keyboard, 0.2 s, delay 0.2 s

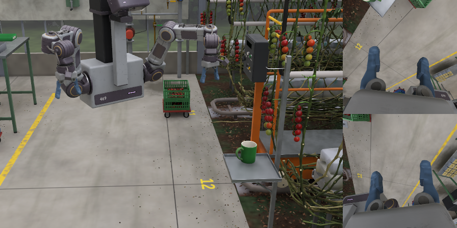R -407 553 1563, 0 100 0, -83 0 -56, 72. L 180 593 1879, 0 100 0, -83 0 -56, 72. Base. Camera 1048, 0 38 93, 100 0 0

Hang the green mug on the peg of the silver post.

R> f18 L> f18
